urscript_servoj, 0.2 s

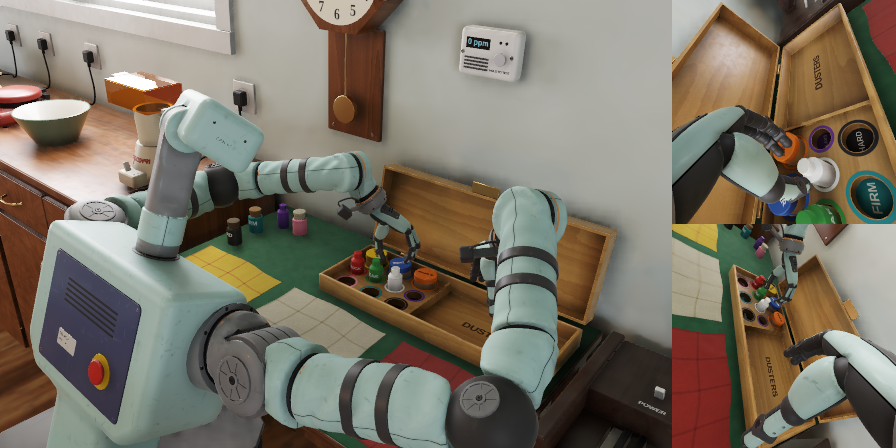R joints 4 102 43 108 146 -88 9, 481 -350 202, 0 0 -100, 70 72 0, 81, tips 13 -10 103, 18 89 104, 3 90 105. L joints 104 35 -59 82 99 -79 35, 626 -65 95, 0 0 -100, -56 83 0, 36, tips 12 -15 104, 18 -64 105, 3 -64 105. Torso joints 81. Base. Camera -282 -744 733, 66 61 -45, 68 -73 0
servoj([0.0783, 1.7801, 0.7481, 1.8855, 2.5409, -1.5374, 0.1561]) # right
rq_move(0) # right
set_thumb([0.013, -0.010, 0.103]) # right
set_index([0.018, 0.089, 0.104]) # right
set_middle([0.003, 0.090, 0.105]) # right
servoj([1.8168, 0.6063, -1.0239, 1.4229, 1.7270, -1.3740, 0.6144]) # left
rq_move(141) # left
set_thumb([0.012, -0.015, 0.104]) # left
set_index([0.018, -0.064, 0.105]) # left
set_middle([0.003, -0.064, 0.105]) # left
set_torso([0.081])
set_base([0.000, 0.000, 0.0000])

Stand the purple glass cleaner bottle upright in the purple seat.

servoj([1.8202, 0.6502, -1.0046, 1.4368, 1.7704, -1.3971, 0.5936]) # left
rq_move(140) # left
set_thumb([0.013, -0.015, 0.104]) # left
set_index([0.018, -0.063, 0.105]) # left
set_middle([0.003, -0.063, 0.105]) # left
set_base([0.000, 0.000, -0.0001])
